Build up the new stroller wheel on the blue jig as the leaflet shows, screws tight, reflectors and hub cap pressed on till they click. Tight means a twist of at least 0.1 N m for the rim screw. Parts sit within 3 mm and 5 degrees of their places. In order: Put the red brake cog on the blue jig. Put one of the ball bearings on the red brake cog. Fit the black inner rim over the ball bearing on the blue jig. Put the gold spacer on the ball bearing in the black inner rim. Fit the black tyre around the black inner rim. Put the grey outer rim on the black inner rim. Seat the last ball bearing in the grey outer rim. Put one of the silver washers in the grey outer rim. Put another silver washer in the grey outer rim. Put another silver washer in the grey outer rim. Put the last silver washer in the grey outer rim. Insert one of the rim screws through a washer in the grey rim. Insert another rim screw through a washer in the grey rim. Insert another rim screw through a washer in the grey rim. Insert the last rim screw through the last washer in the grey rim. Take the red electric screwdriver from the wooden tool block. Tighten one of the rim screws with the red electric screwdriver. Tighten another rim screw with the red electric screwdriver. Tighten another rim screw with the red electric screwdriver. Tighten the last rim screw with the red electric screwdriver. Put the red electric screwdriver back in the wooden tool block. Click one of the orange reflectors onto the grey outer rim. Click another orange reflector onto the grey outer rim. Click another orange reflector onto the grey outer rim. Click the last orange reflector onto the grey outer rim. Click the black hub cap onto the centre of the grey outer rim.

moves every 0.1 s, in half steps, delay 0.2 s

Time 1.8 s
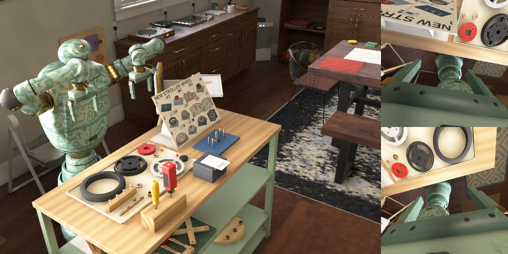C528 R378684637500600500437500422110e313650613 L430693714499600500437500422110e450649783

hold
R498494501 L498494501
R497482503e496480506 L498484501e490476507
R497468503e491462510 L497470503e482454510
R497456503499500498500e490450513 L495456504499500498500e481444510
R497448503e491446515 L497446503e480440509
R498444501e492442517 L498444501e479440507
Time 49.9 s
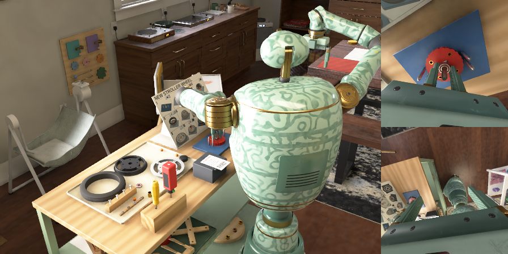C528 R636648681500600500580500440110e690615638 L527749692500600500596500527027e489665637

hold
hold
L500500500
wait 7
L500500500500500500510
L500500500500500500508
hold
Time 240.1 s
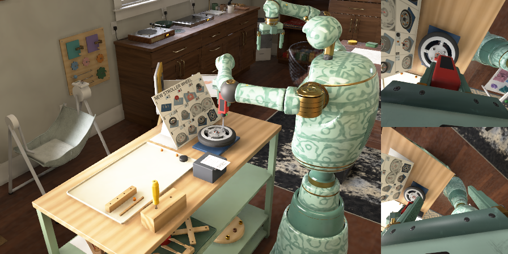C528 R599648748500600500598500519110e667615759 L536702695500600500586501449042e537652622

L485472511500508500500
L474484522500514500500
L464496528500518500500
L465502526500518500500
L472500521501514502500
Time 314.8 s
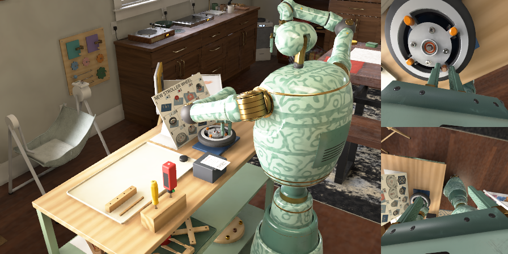C528 R613648731500600500597500476110e680615712 L539739684500600500599500513022e494679626

L461452480498516501500
L435474465498530501512
L418492454499538498500
L409502449499538498507
L407502450498538501500
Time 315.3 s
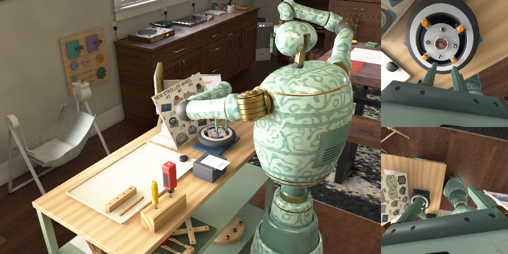C528 R614648731500600500597500476110e680615712 L528730678500600500600500498035e486674616

L407504450498538501506e470506419
L407502450498538501500
L409504449498538501507
L412508452500538500500
L419516456500538500500
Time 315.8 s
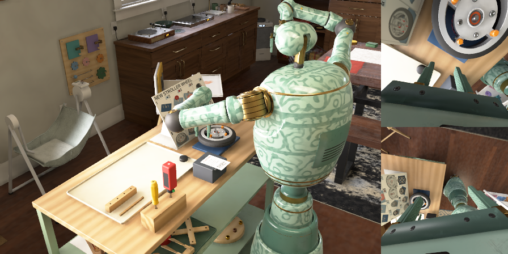C528 R613648731500600500597500476110e680615712 L504731665500600500593500463056e478674595

L435536465499530503500
L449556472499520503500
L469566483500512500500
L486560493500504500503
L497538497
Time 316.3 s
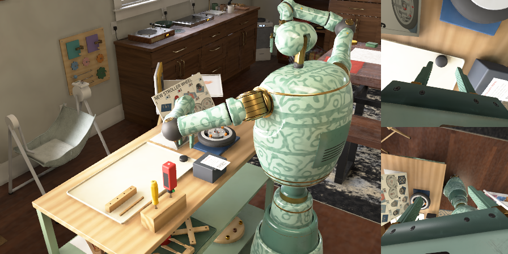C528 R613648731500600500597500476110e680615712 L485741655500600500580500440055e478677584

hold
L502500499
hold
hold
hold
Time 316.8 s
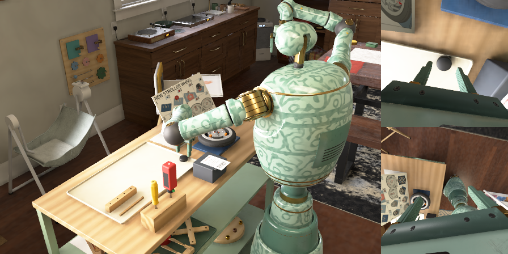C528 R613648731500600500597500476110e680615712 L485748655500600500580500439058e478680584

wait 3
L500514500
L497530499
L497538499
L500532500
L502518499
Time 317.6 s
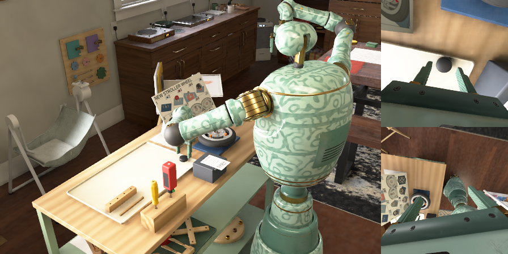C528 R613648731500600500597500476110e680615712 L484753655500600500580500439058e480682584

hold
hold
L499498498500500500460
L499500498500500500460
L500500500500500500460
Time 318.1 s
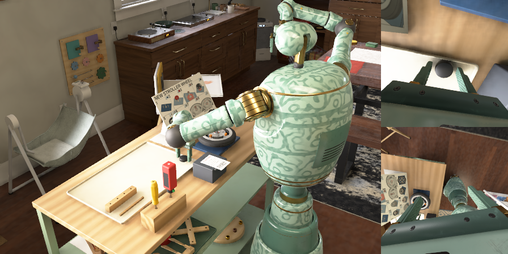C528 R613648731500600500597500476110e680615712 L484755655500600500580500439050e480683584

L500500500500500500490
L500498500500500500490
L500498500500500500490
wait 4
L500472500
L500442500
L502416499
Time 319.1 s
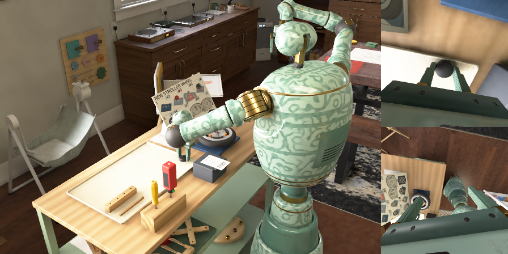C528 R613648731500600500597500476110e680615712 L484753655500600500580500439042e480682584

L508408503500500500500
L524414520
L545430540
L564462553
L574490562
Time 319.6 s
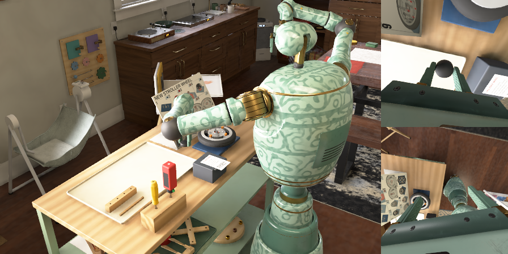C528 R613648731500600500597500476110e680615712 L489732659500600500580501439042e477673588

L578504567
L577508565502498499500
L577508565
L580508566
L577508565
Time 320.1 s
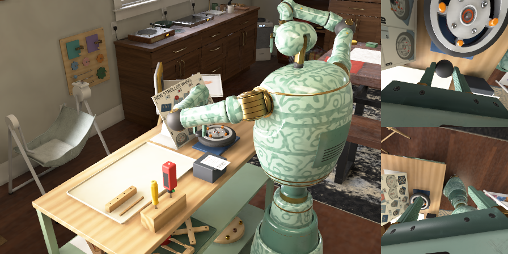C528 R613648731500600500597500476110e680615712 L511732678500600500580500440042e483676609

L574506562
L561504552
L546504537
L523502518
L507500506
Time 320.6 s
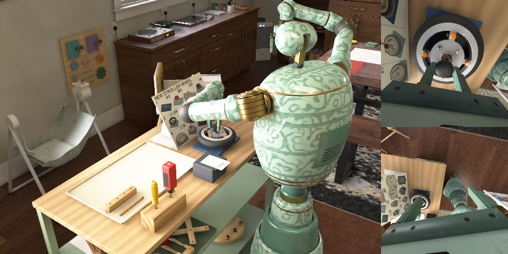C528 R614648731500600500597500476110e680615712 L526734691500600500580500440042e494677627

hold
hold
hold
hold
hold
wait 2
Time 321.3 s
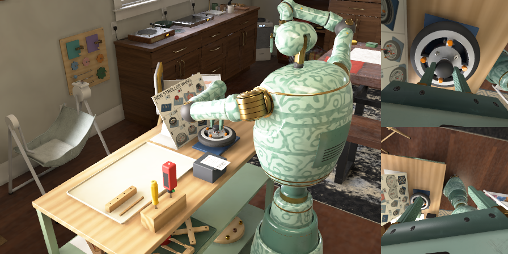C528 R613648731500600500597500476110e680615712 L527734692500600500580500440042e495678627

L502502499
L502506499
L502508499
L500508500
L500510500
L500510500
L500510500
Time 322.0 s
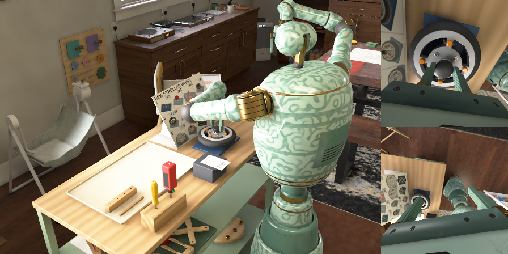C528 R613648731500600500597500476110e680615712 L527736692500600500580500440042e495679627

L502508499
L502508499
L502510499
L499510498
L499510498
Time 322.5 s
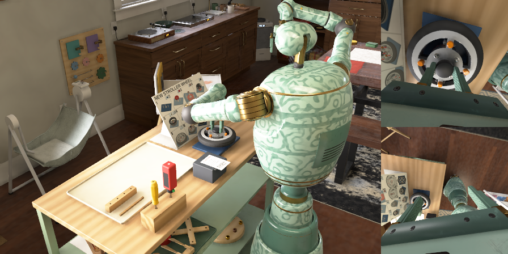C528 R613648731500600500597500476110e680615712 L528739692500600500580500440042e496680627

L499514498
L499518498e507516497
L499518498e507516497
L500500500e498498501
hold
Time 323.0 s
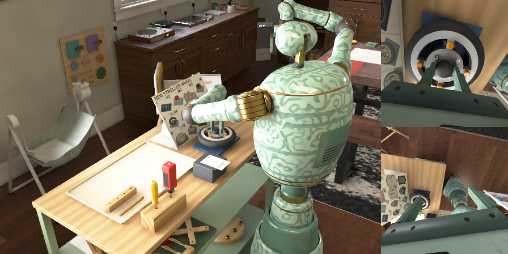C528 R614648730500600500597500476110e680615712 L528739693500600500580500440042e497681627

hold
L499500498
hold
hold
L499500498501500502510
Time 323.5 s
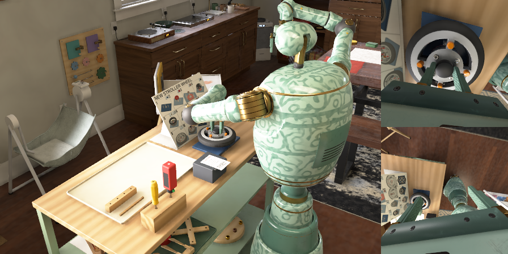C528 R614648731500600500597500476110e680615712 L528739693500600500580500440042e496681627

hold
hold
hold
L502496499
L502476499
L503452497500500500507
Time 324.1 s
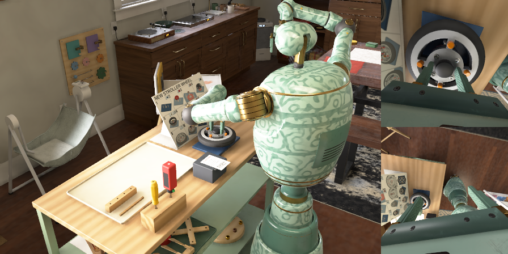C528 R613648731500600500597500476110e680615712 L527739692500600500580501440052e496681627

L512432486
L523424473500500500514
L537430458
L545446448498500501507
L541460452
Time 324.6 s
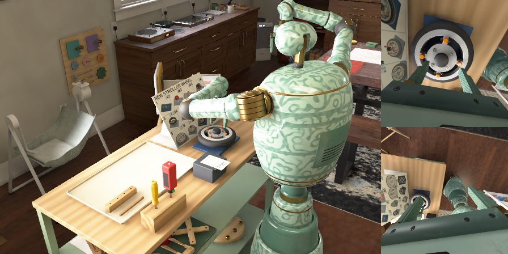C528 R613648731500600500597500476110e680615712 L532723687499600501580501440073e491671627

L532472463
L519484479499500498500
hold
hold
hold
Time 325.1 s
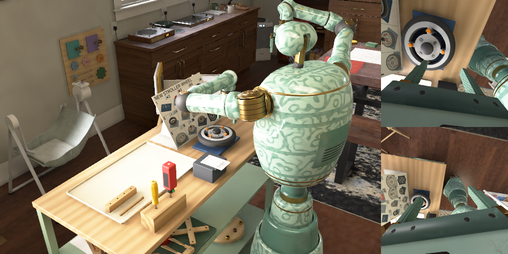C528 R613648731500600500597500476110e680615712 L539716679499600501580501440080e490665626

hold
hold
hold
hold
hold
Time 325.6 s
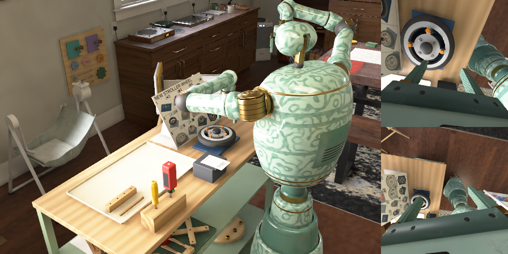C528 R613648731500600500597500476110e680615712 L539716679500600500580501440080e490665626

hold
hold
hold
hold
hold
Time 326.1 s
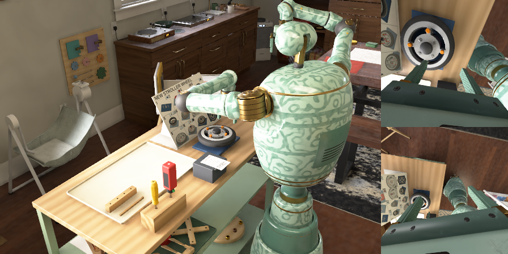C528 R613648731500600500597500476110e680615712 L539716679500600500580501440080e490665626

done
